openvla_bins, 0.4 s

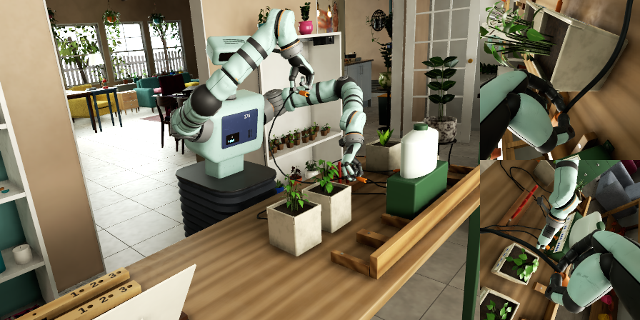R 173 -186 1083, -9 99 8, 89 5 45, 0, tips 15 30 90, 16 45 92, 6 38 53. L 377 65 1207, 43 90 -2, 71 -33 62, 0, tips 14 -30 90, 18 -45 92, 6 -38 53. Base. Camera 564, -9 -95 -29

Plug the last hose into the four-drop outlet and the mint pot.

150 83 142 128 127 128 1 128 128 128 128 128 128 128 128 128 153 173 155 128 129 129 0 128 131 130 128 125 130 128 128 128 128 128 128
